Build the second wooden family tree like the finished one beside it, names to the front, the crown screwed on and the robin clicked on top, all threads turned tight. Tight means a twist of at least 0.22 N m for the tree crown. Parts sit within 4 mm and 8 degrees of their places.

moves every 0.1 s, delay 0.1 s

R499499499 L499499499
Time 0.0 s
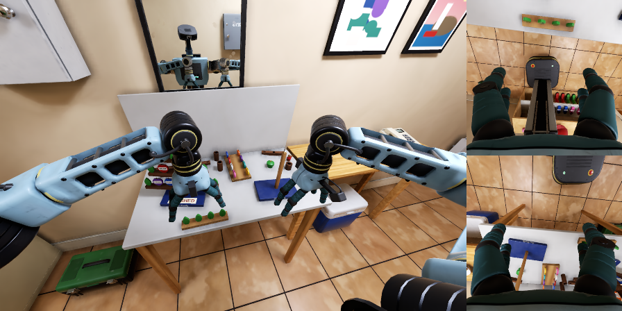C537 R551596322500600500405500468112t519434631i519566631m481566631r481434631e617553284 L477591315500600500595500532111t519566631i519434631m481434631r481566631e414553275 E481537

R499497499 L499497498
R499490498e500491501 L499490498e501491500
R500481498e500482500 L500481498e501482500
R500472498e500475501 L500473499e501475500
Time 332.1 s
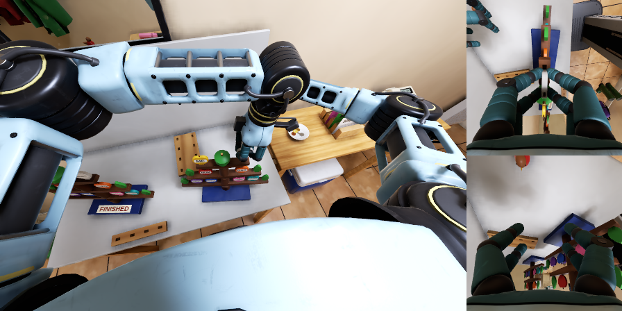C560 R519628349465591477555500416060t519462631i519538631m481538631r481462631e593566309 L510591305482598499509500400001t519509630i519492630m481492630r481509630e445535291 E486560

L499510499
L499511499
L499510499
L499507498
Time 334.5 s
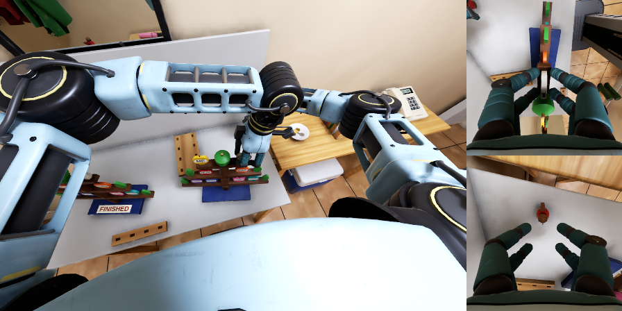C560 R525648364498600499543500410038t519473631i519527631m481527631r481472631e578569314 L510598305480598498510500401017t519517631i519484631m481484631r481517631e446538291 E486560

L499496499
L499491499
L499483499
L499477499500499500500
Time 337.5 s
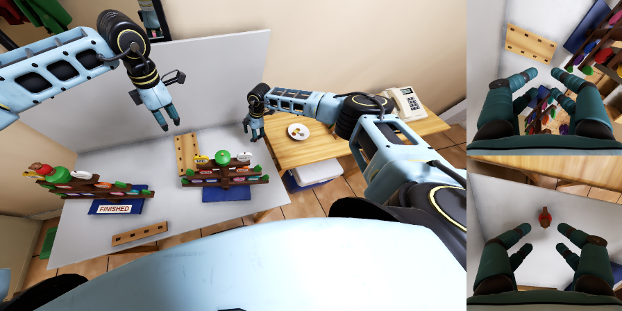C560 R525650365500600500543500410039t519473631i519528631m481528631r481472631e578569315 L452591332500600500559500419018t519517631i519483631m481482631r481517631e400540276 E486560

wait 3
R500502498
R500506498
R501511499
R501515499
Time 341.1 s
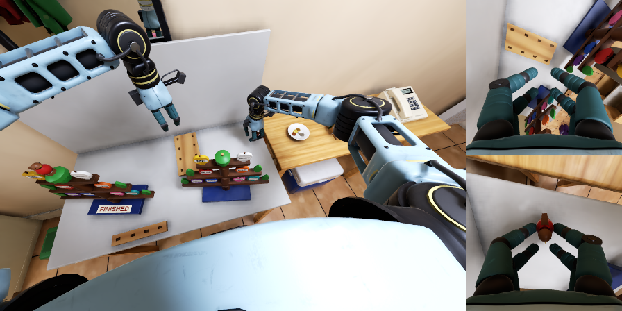C560 R525652365500600500543500410022t519482631i519520631m481515629r481485629e577571314 L452591332500600500559500419018t519517631i519483631m481482631r481517631e400540276 E486560

R497488494500490500500t500504499i500493498m500499500r500501500
R494478489500481500500i500494499m500501501r500498501e504487503
R491469484500472499500t500503500i500496499m500503501r500497501
R488460479500464499500t500502500m500504501r500496501 L500499498
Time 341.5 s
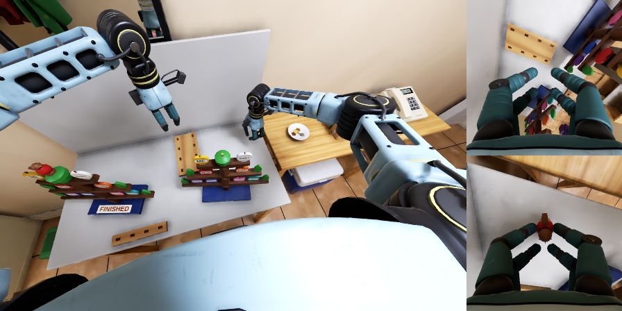C560 R524647363500600500557500418022t519482631i519520631m481513629r481486629e580567315 L452591332500600500559500419018t519517631i519483631m481482631r481517631e400540276 E486560

R485454474499457499500i500497499m500504501
R482451470499454500500r500497501
R480450468499452500500t500502500i500498500m500502501
R480450466499452500500m500502501r500498501
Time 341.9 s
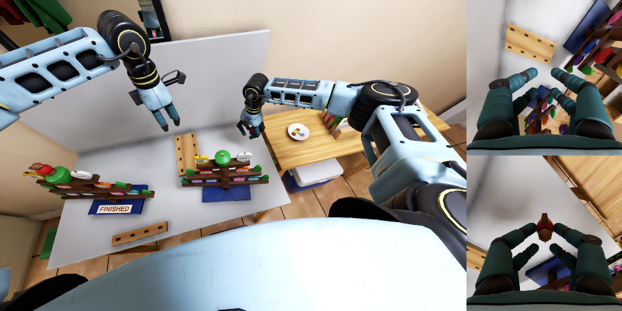C560 R519633355501600501587500451023t519482631i519521631m481517630r481483630e583561315 L452591332500600500559500419018t519517631i519483631m481482631r481517631e400540276 E486560

R480451465499452499500t500501499
R482451464499452499500
R483451463498452500500r500499500
R485451463498452500500i500498499
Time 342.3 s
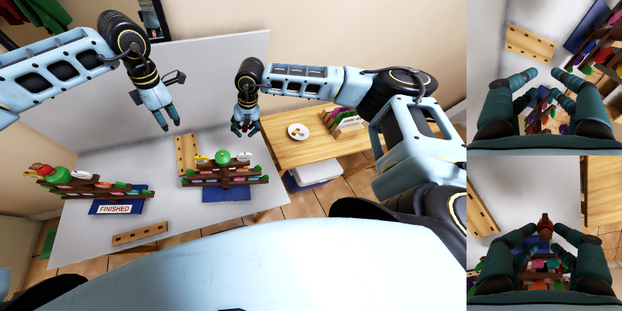C560 R512613341501600501599499516023t519482631i519521631m481518631r481481631e583553316 L452591332500600500559500419018t519517631i519483631m481482631r481517631e401540276 E486560

R486452462498452500500i500497499
R486452461499452501500t500503499i500495498m500498499r500502499
R486454460499452501500t500504499i500493498m500496498r500504498e489481503
R486457457498452500500t500505499i500492498m500495498r500505498e488480503
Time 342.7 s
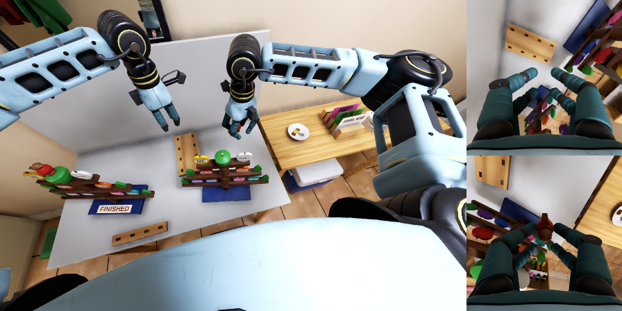C560 R507596328500600501572500569023t519482631i519521631m481518631r481481631e582546317 L452591332500600500559500419018t519517631i519483631m481482631r481517631e401540276 E486560

R486461455498453500500t500506499i500492498m500495499r500505499 Le501497500
R487469455499456500500
R488477458499460501500t500504499i500493498m500499500r500501500
R491488466499469501500t500503499i500495498m500502500r500498500
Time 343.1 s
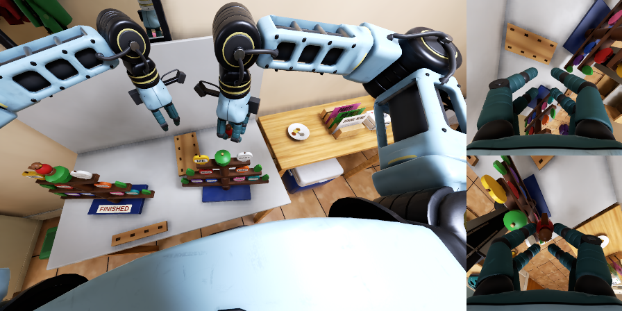C560 R502582313500600500523500597022t519482631i519520631m481513629r481486629e576540318 L452591332500600500559500419018t519517631i519483631m481482631r481517631e401539276 E486560

R493495475498478500500t500502499i500496499m500504501r500497501
R496501485499487500500m500504501r500496501
R498504492t500501500i500497499m500503501
R500504496499498500500m500503501r500497501
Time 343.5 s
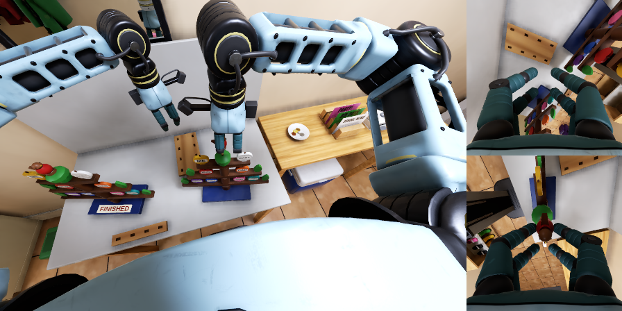C560 R499581305500600499497501600023t519482631i519521631m481516630r481483630e573540319 L452591332500600500559500419018t519517631i519483631m481482631r481517631e401539276 E486560

Rm500501501
Rm500501500
Ri500498500
Rm500501500
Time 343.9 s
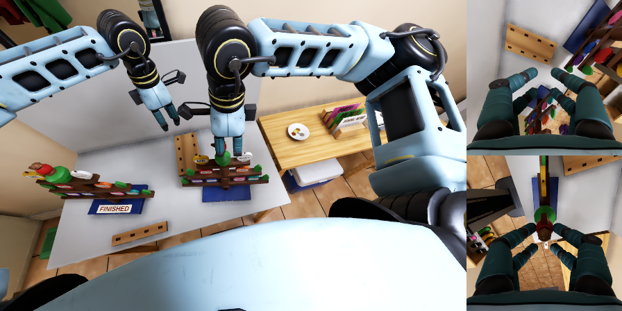C560 R499582304500600498496502600023t519481632i519520631m481518631r481481631e573541319 L452591332500600500559500419018t519517631i519483631m481482631r481517631e401539276 E486560

Rr500499500
hold
hold
Ri500498499
Rm500501500
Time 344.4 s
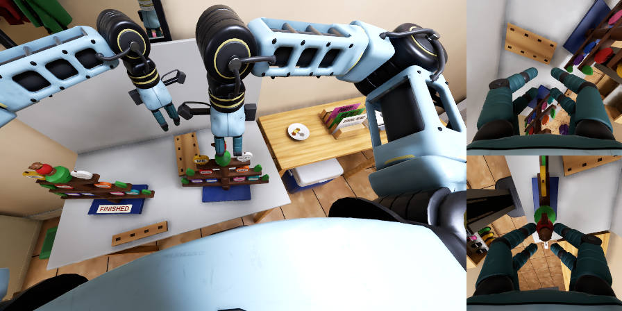C560 R499582304500600498496502600023t519481631i519521631m481518631r481481631e573541319 L452591332500600500559500419018t519517631i519483631m481482631r481517631e401539276 E486560

hold
hold
R500501499i500497499m500499500r500501500
R501504499t500502499i500496499m500498500
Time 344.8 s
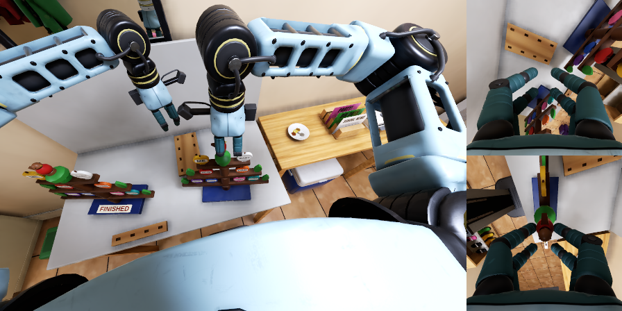C560 R499582304500600498496502600023t519481631i519521631m481519631r481481631e573541319 L452591332500600500559500419018t519517631i519483631m481482631r481517631e401539276 E486560

R501507499t500503499r500502499
R501509499
R501509499r500501500
R501509498
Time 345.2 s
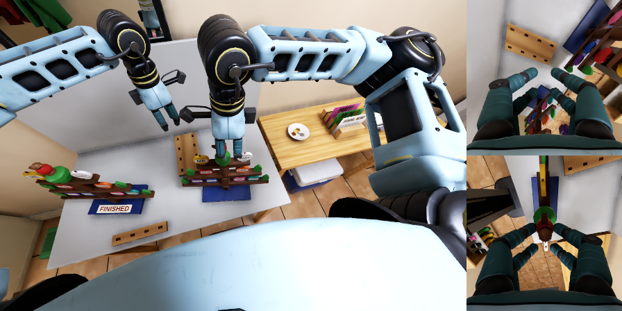C560 R500585304500600498496502600023t519482631i519521631m481517631r481482630e574542319 L452591332500600500559500419018t519517631i519483631m481482631r481517631e401539276 E486560

R501507498
R500505499t500502500i500497500m500501500r500499500
hold
Rt500501500i500498500
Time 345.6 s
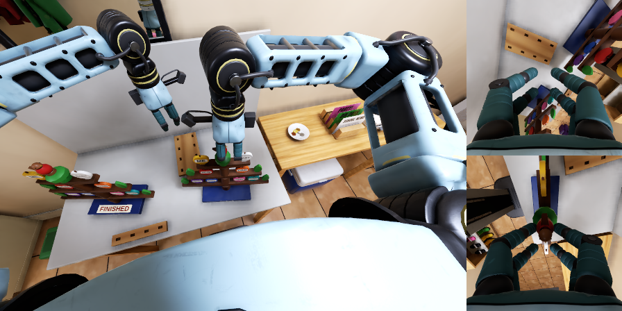C560 R500587304500600498496502600023t519482632i519521631m481518631r481482630e574543319 L452591332500600500559500419018t519517631i519483631m481482631r481517631e401539276 E486560

Rm500501500r500499500
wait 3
Rr500499500
hold
hold
R501500499m500501500
R501501499i500499499
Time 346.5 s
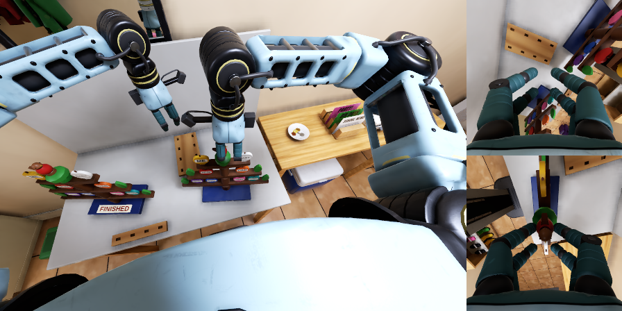C560 R500587304500600498496502600023t519482632i519521631m481518631r481480631e574543319 L452591332500600500559500419018t519517631i519483631m481482631r481517631e401539276 E486560

Rt500501500i500499500m500500501
Rt500499500i500501500m500501500r500499500
Rt500496500i500503500m500503500r500497500
Rt500494500i500506500m500505500r500494500
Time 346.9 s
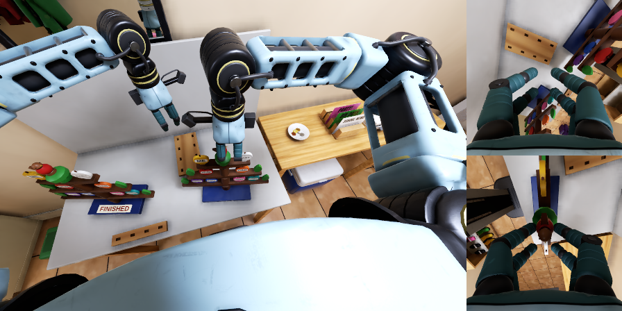C560 R500587304500600498496502600024t519481632i519522631m481519631r481480631e574543319 L452591332500600500559500419018t519517631i519483631m481482631r481517631e401539276 E486560

Rt500491499i500507500m500508500r500493500
Ri500504500
Rt500496500
R500500498t500495500i500505500m500506500r500494500
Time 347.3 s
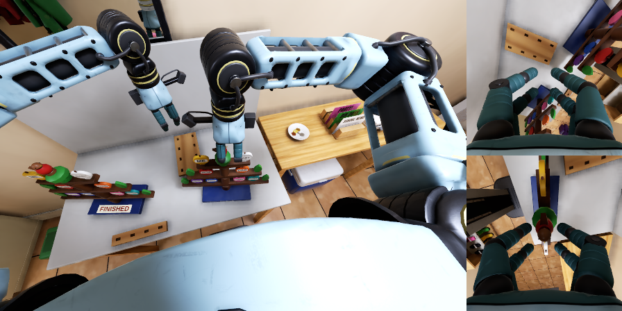C560 R500587304500600498496502600040t519472631i519528631m481527631r481473631e574543319 L452591332500600500559500419018t519517631i519483631m481482631r481517631e401539276 E486560

R500504499t500492500i500508500m500509500r500491501
R500509499
R500517499r500495500
R501523499
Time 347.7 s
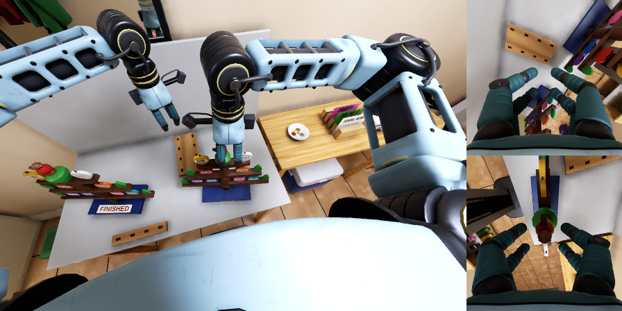C560 R500590304500600498496502600054t519465631i519534631m481534631r481465631e574545319 L452591332500600500559500419018t519517631i519483631m481482631r481517631e401539276 E486560

R501526499
R500526499
R500523499
R500519499
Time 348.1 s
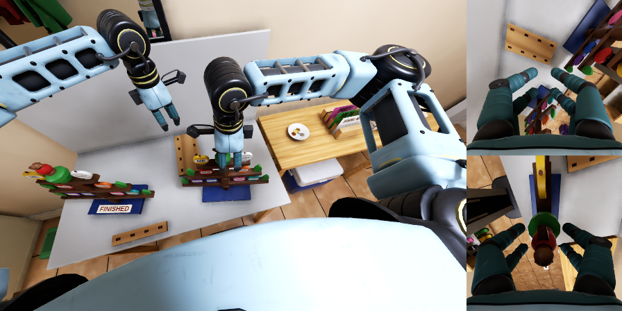C560 R500598304500600498496502600055t519464631i519535631m481536631r481464631e574548319 L452591332500600500559500419018t519517631i519483631m481482631r481517631e401539276 E486560

R501516499
R500513499
R501512499
R501513499
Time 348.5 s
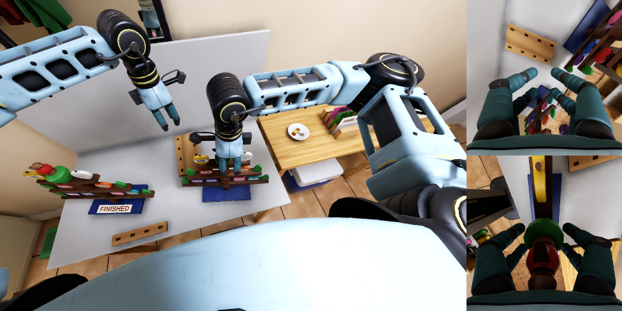C560 R499603305499600499496501600055t519464631i519535631m481536631r481464631e575551319 L452591332500600500559500419018t519517631i519483631m481482631r481517631e401539277 E486560

R501513499500500499500
R502512499
R502506499
R502498499
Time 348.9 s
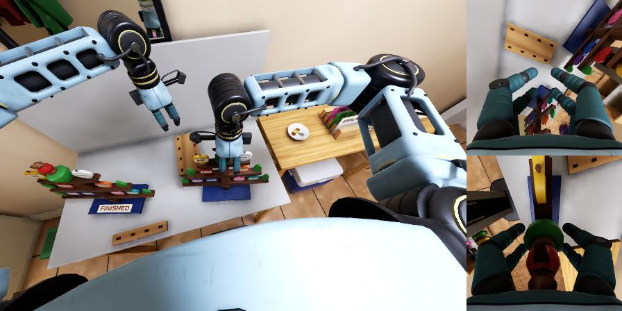C560 R499603305498600499496501600055t519464631i519535631m481536631r481464631e575551320 L452591333500600500559500419018t519517631i519483631m481482631r481517631e401540277 E486560

R502486499
R501474499
R501466498
R501466497
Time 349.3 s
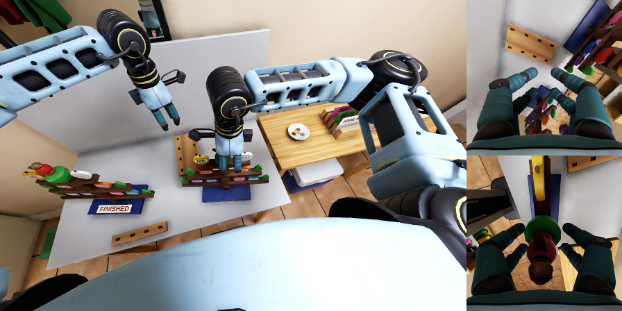C560 R500599304499600498496502600055t519464631i519535631m481536631r481464631e575549318 L452591332500600500559500419018t519517631i519483631m481482631r481517631e401539276 E486560

R500473498
R500481499
R500489500
hold
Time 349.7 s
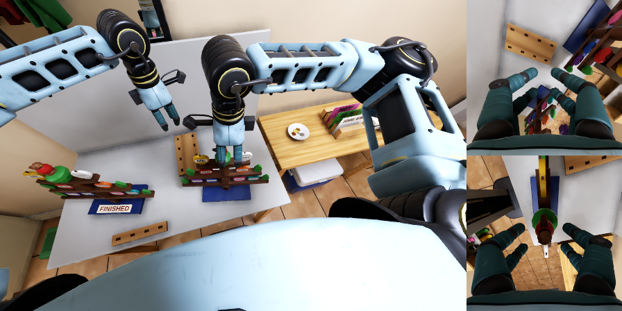C560 R500588304499600499496501600055t519464631i519535631m481536631r481464631e574544319 L452591332500600500559500419018t519517631i519483631m481482631r481517631e401539276 E486560

hold
hold
Rt500512500i500488500m500488500r500512500
hold
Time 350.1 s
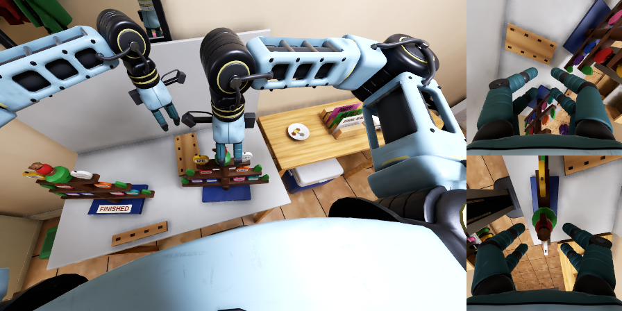C560 R500587304500600499496501600051t519466631i519534631m481534631r481466631e574544319 L452591332500600500559500419018t519517631i519483631m481482631r481517631e401539276 E486560

Rt500512500i500488500m500488500r500512500
Rt500502500i500497500m500498500r500502500
Rt500508498i500487496m500488497r500512497
Rt500505500i500495500m500495500r500505500
